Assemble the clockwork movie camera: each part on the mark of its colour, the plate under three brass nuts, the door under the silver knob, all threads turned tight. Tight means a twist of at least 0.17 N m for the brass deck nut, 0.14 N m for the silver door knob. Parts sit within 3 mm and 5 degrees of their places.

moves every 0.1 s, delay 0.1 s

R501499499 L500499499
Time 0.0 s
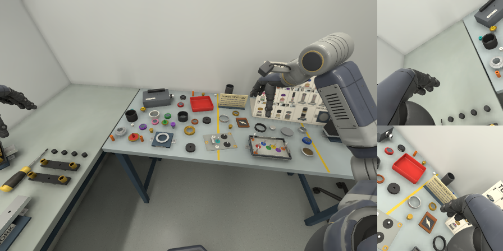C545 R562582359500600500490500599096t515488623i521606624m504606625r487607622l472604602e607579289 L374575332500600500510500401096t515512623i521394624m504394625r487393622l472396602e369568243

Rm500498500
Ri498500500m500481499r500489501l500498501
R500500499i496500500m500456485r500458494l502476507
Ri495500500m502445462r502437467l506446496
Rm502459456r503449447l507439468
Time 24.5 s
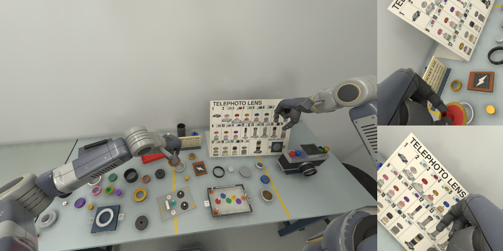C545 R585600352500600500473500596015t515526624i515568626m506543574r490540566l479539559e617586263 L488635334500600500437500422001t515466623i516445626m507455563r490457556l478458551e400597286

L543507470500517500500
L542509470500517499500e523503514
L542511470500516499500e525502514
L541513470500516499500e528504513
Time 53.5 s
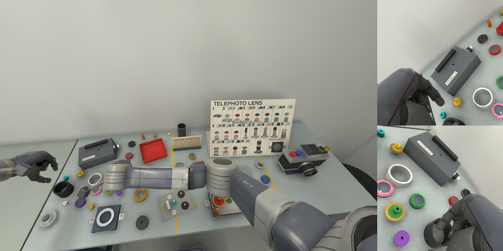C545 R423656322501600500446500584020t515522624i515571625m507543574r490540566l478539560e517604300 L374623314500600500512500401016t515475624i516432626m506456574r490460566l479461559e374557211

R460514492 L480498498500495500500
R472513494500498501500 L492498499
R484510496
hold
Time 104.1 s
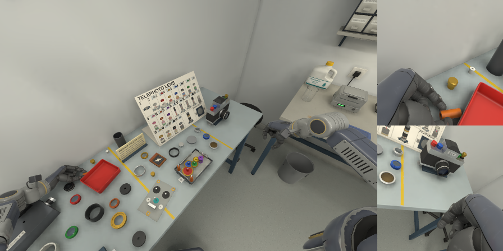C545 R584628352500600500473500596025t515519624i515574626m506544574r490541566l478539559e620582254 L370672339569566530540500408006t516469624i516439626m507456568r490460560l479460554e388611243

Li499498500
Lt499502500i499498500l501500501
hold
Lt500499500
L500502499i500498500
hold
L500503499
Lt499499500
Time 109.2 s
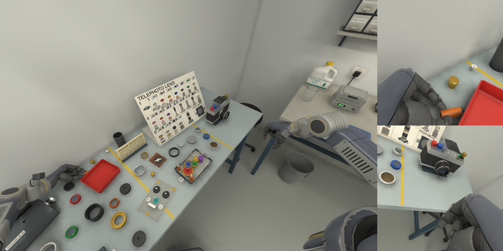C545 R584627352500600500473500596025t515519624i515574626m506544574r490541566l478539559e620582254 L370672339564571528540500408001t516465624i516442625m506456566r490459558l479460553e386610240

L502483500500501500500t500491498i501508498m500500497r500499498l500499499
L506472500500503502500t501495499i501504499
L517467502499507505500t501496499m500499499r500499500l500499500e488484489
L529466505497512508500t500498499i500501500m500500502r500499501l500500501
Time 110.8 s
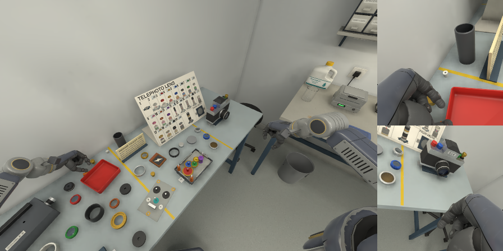C545 R584628352500600500473500596025t515519624i515574626m506544574r490541566l478539559e620582254 L379658341533594502506500400011t515471624i515435626m506457574r490460566l479461560e377596239

L492507498500508521500
L492508498500507518500
L491509497500505512500
L490508497501502507500
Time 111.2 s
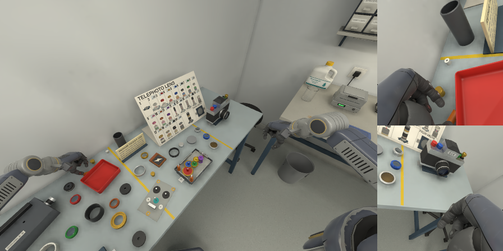C545 R584627352500600500473500596025t515519624i515574626m506544574r490541566l478539559e620582254 L374663340503600500493500400013t515473624i515434626m506457574r490460566l479461560e375591240

L494505498
L498501499500500501500
hold
hold
L501504499t500501500
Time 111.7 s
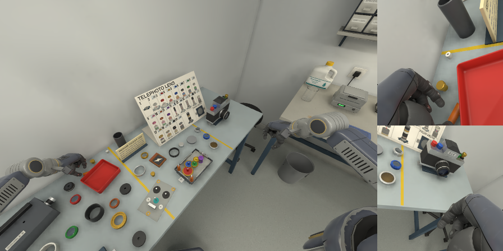C545 R584627352500600500473500596025t515519624i515574626m506544574r490541566l478539559e620582254 L372664340500600500493500400013t515473624i515434626m506457574r490460566l479461560e375591240

L501508500
L501513500
L501515500
L501512499e503505504
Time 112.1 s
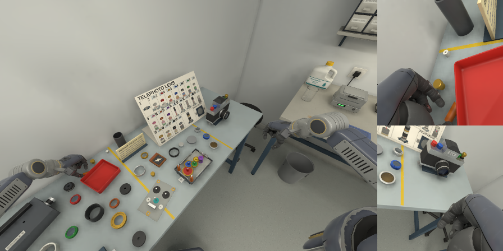C545 R584627352500600500473500596025t515519624i515574626m506544574r490541566l478539559e620582254 L372669340500600500493500400013t515473624i515434626m506457574r490460566l479461560e377595241

L500508499e502503503
Le501501502
Li499498500
hold
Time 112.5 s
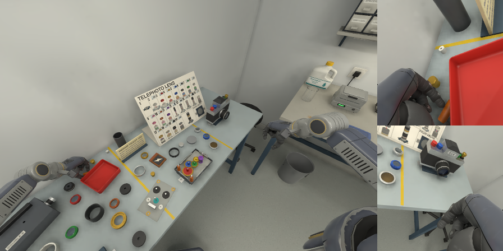C545 R584628352500600500473500596025t515519624i515574626m506544574r490541566l478539559e620582254 L372672341500600500493500400013t515473624i516434625m506457574r490460566l479461560e377595242

hold
Lt500495500i500504500
L500500499
Lt500494500i500505500
Lt500495500i501505500
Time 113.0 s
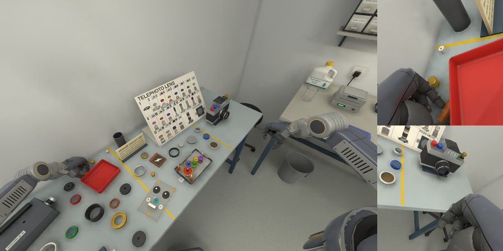C545 R584628352500600500473500596025t515519624i515574626m506544574r490541566l478539559e620582254 L372672341500600500493500400008t515469624i515437626m507457574r490460566l479461560e377595242

Lt500495500i501505500
L499500498t500495500i501506500
Lt500498499i500503499
Lt501495498i501507498m500500499r500499499l500500499
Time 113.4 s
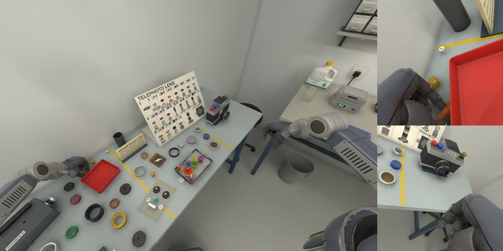C545 R584628352500600500473500596025t515519624i515574626m506544574r490541566l478539559e620582254 L372671341500600500493500400003t515466625i516440626m507457574r490460566l479461560e377595242

Lt501492497i501509497m500500497r500500497l501500497
hold
Lt500491497m500500497r500500497l501499497
Lm500500497r500500497l501500497
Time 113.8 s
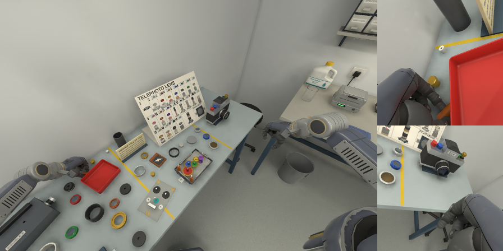C545 R584628352500600500473500596025t515519624i515574626m506544574r490541566l478539559e620582254 L372672340500600500493500400002t515465624i516441626m507456571r490460563l479461556e377595241

Lt501492498m500500497r500500497
Li501509497m500500497r500500497l500500498
hold
L500499499m500500497r500499497l500499498
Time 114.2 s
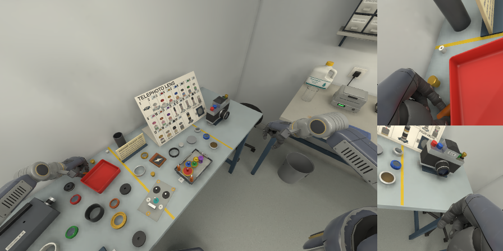C545 R584628352500600500473500596025t515519624i515574626m506544574r490541566l478539559e620582254 L372672340500600500493500400002t515465624i516441625m507456568r491460560l479461554e377595242

L499498500
L498496500
L498494500i501507498m500500497r499499498l500499499
L499492500
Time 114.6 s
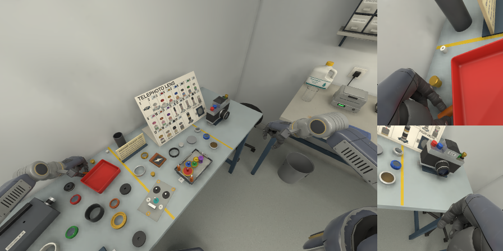C545 R584628352500600500473500596025t515519624i515574626m506544574r490541566l478539559e620582254 L372670341500600500493500400000t515465624i516442625m507456565r490459557l479460552e377594242

L499491500
L499494499t501492498i501508498m500499499r500498499l500499499
hold
hold
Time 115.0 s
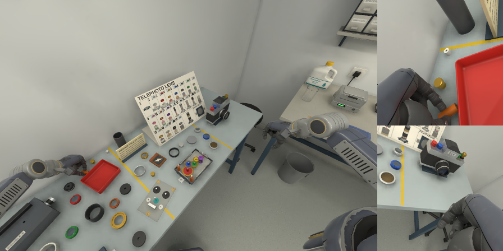C545 R584628352500600500473500596025t515519624i515574626m506544574r490541566l478539559e620582254 L371668341500600500493500400000t515464624i516442626m507455563r490457556l478458551e376593241

hold
L498503501
L495506502
L496505501
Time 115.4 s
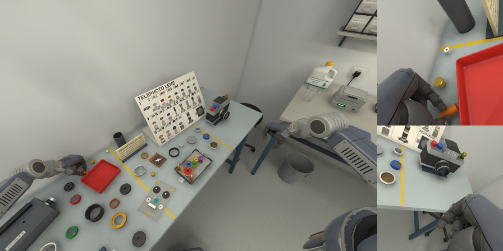C545 R584628352500600500473500596025t515519624i515574626m506544574r490541566l478539559e620582254 L370669341500600500493500400000t515464624i516442626m507455563r490457556l478458551e377594242

L499503500
hold
hold
hold
Lt501496499i501504499
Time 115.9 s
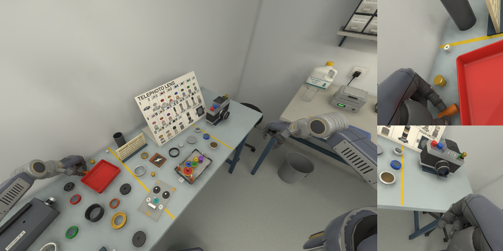C545 R584628352500600500473500596025t515519624i515574626m506544574r490541566l478539559e620582254 L370670342500600500493500400000t515464624i516442626m507455563r490457556l478458551e377595243

Lt500499500i500501500
Lt500502500i500499500
Lt500503500i500497500
Lt500504500i499496500
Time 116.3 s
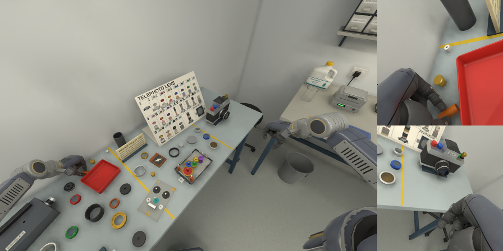C545 R584628352500600500473500596025t515519624i515574626m506544574r490541566l478539559e620582254 L370670342500600500493500400003t515466624i516441626m507455563r490457556l478458551e377595243

Lt500504500i499495500m500500502r500501502l500501501
Lm500500504r500503503l501503503
Lm500501504r500502506l501502505
Lm499501507r500501504l500501504
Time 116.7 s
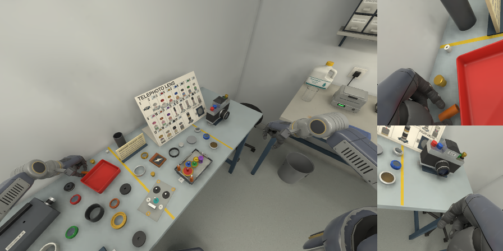C545 R584628352500600500473500596025t515519624i515574626m506544574r490541566l478539559e620582254 L370670342500600500493500400009t515470624i515436626m507455566r490460559l479461554e377595243

Lm499500504l500500502
L500500499m499499504r500500502l500500503
L500501499m500500502
L501502499m500500502r500500502l500500503
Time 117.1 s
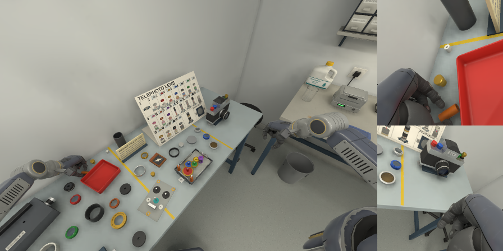C545 R584628352500600500473500596025t515519624i515574626m506544574r490541566l478539559e620582254 L370671341500600500493500400009t515470624i515435626m506456571r490459562l478461557e377595243

L501503499m500500502r500500502
L500502499m500500502r500500502
Lr500500502l501500501
L500501499
Li500501499m500500501
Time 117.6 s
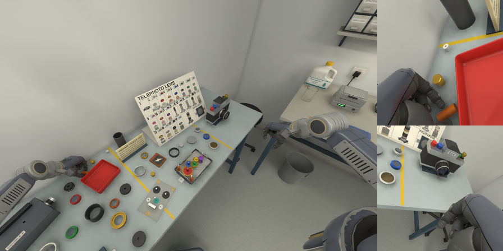C545 R584628352500600500473500596025t515519624i515574626m506544574r490541566l478539559e620582254 L370672342500600500493500400009t515470624i515436626m506456574r490459566l479461560e377596243

hold
L500500499t500495500i501506500
Li500504500
Li500504500
Lt500496500i500505500
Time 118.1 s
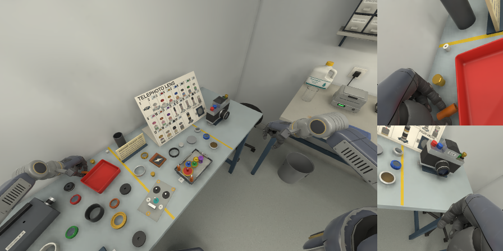C545 R584628352500600500473500596025t515519624i515574626m506544574r490541566l478539559e620582254 L370672342500600500493500400003t515466624i515440625m506456574r490459566l479461560e377596243

Lt501497499i501504499m500500499
Lt501496498i501505498m500500497r500500498l500500498
Lt501493498i501507498r500500497
Lm500500497l500500497
Lt500493499m500500497r500500497
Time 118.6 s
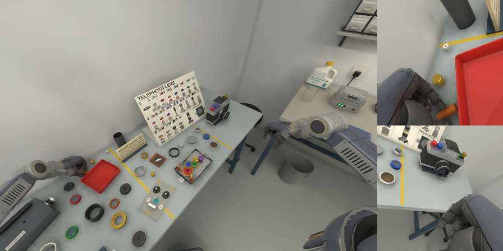C545 R584628352500600500473500596025t515519624i515574626m506544574r490541566l478539559e620582254 L370672342500600500493500400002t515466624i516442625m506456572r490459563l479461558e377596243

Lm500500497l500500498
hold
Lm500500498r500499498l500499498
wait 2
L500498499
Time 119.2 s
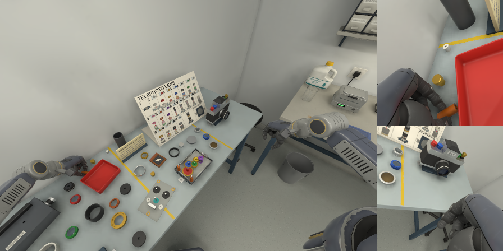C545 R584628352500600500473500596025t515519624i515574626m506544574r490541566l478539559e620582254 L370671342500600500493500400002t515465625i516442626m506456568r490459560l478460554e377596243

L500495499
L500491499
L500488499e496492499
L500491499e497493500
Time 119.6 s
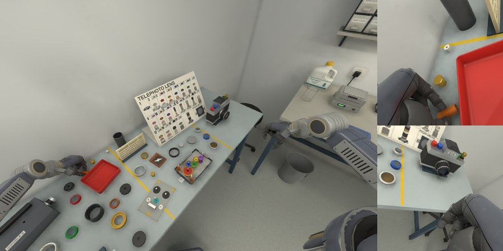C545 R584628352500600500473500596025t515519624i515574626m506544574r490541566l478539559e620582254 L370669341500600500493500400002t515465625i516442626m506456568r490459560l478460554e376594242

Le499498501
hold
hold
L502487499500501500500
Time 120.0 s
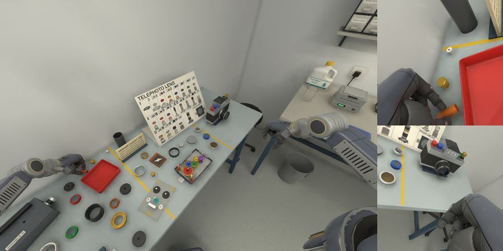C545 R584628352500600500473500596025t515519624i515574626m506544574r490541566l478539559e620582254 L370668341500600500493500400002t515465625i516442626m506456568r490459560l478460554e376593242

L507474497
L520465493500502500500e491479489
L535463489500504500500e491477486
L547472486500506500500e494483487
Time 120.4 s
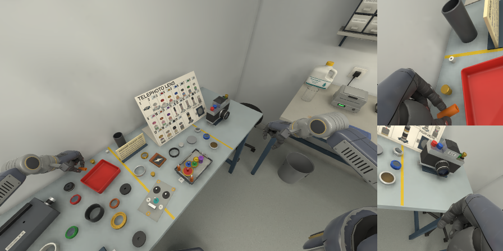C545 R585628352500600500473500596025t515519624i515574626m506544574r490541566l478539559e620582254 L376656340500600500490500400002t515465625i516442626m506456568r490459560l478460554e373585237

L553483484500507499500e497491490
L555492484500507499500e499497494
L556498484500507500500e500501497
L557503483500507500500e502507501
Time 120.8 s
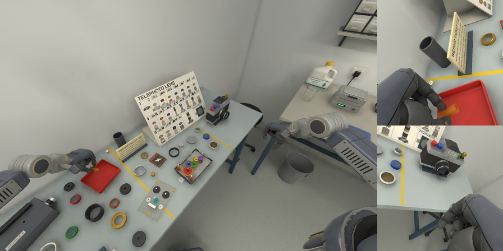C545 R584628352500600500473500596025t515519624i515574626m506544574r490541566l478539559e620582254 L399649333500600500480500402002t515465625i516442626m506456568r490459560l478460554e372583234

L557506483500507499500
L556509483500507499500
L555512484500508500500
L554515484500508500500
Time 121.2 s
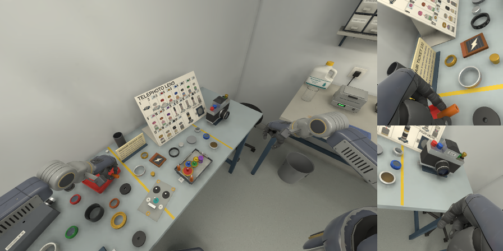C545 R584627352500600500473500596025t515519624i515574626m506544574r490541566l478539559e620582254 L424653326500600501470501405002t515465625i516442626m506456568r490459560l478460554e375591235

L553517484499507499500
L548519485499506500500
L541520487500505500500
L529519491501504500500
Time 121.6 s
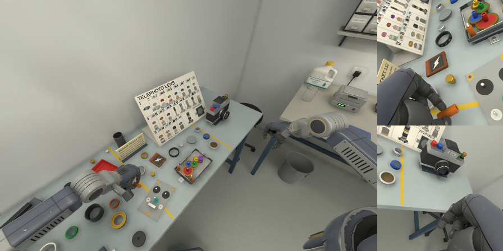C545 R584627352500600500473500596025t515519624i515574626m506544574r490541566l478539559e620582254 L446661319500600500460500408002t515465625i516442626m506456568r490459560l478460554e382604239

L517517494e510512503
L508510496
hold
L499500499
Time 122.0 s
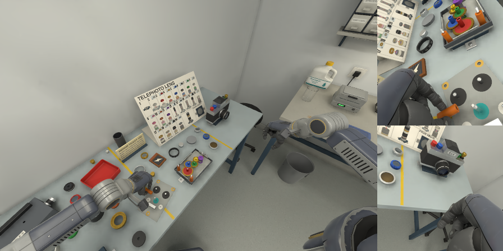C545 R584628352500600500473500596025t515519624i515574626m506544574r490541566l478539559e619582254 L453667317500600500458500409002t515465625i516442626m506456568r490459560l478460554e385608240

L499500499
L499501499
L498505500499501498500
L497509500498501497500
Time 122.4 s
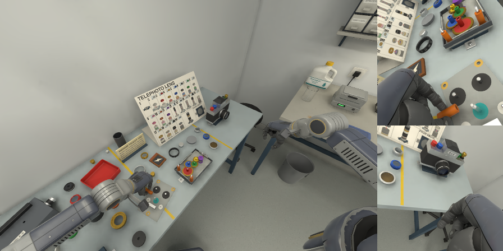C545 R584628352500600500473500596025t515519624i515574626m506544574r490541566l478539559e619582254 L453667317500600500458500409002t515465625i516442626m506456568r490459560l478460554e385608239

L497507500
L499504499
L500502499
hold
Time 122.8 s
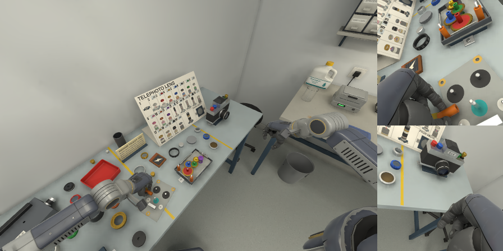C545 R584628352500600500473500596025t515519624i515574626m506544574r490541566l478539559e620582254 L452670317503600498457500410002t515465625i516442626m506456568r490459560l478460554e384607240

hold
Lt501495499i501504499
Lt500498500i500501500
Lt500501500i500499500
Lt500502500i500498500
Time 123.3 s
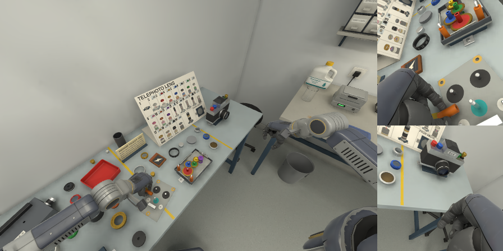C545 R584628352500600500473500596025t515519624i515574626m506544574r490541566l478539559e620582254 L452670318503600499457500410003t515466625i516441626m506456568r490459560l478460554e384607240

Lt500504500i499497500
Lt500504500i499496500
Lt500505499i499495499m500500502r500500502l500500502
Lm500501504
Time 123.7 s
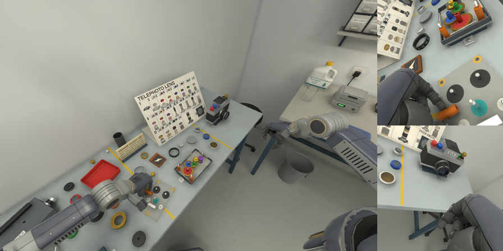C545 R584628352500600500473500596025t515519624i515574626m506544574r490541566l478539559e620582254 L452670318503600499457500410009t515470625i515437626m506456568r490459560l478460555e384607240

hold
Lm500501504r500500502l500500502
Lm500500502
Lm500500502r499500502l500500502
L499500499500500499500r499500502
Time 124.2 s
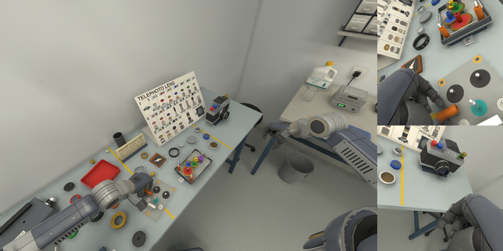C545 R584628352500600500473500596025t515519624i515574626m506544574r490541566l478539559e620582254 L452670318502600499457500410012t515472624i515434625m507457573r490459563l478460558e384607240

L498500499498500496500
L496500500496500492500r500500502l501501501
L495500502494499487500t500499500r500501501
L494500502492499483500
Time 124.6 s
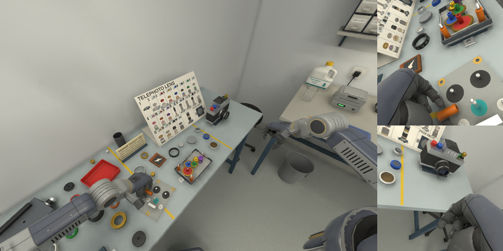C545 R584628352500600500473500596025t515519624i515574626m506544574r490541566l478539559e619582254 L452671318511599494457499410012t515472624i515434625m507457574r490459565l478460559e380602242

L494501502492499481500r500501501e489480509
L494502502492498481500e500502495
L496501501492498481500e512523484
L497502500491499479500e520533482
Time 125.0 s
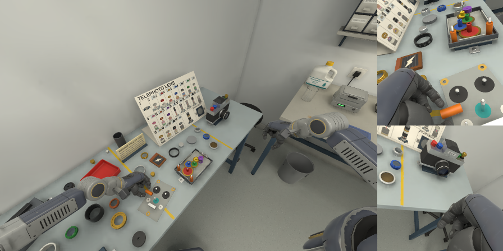C545 R584628352500600500473500596025t515519624i515574626m506544574r490541566l478539559e620582254 L450671318538591482459499409011t515471624i515434625m507457574r490460566l479461559e380601241

L498502499492499479500
L499501499494499483500
L499501500496500489500
L500501500498500495500
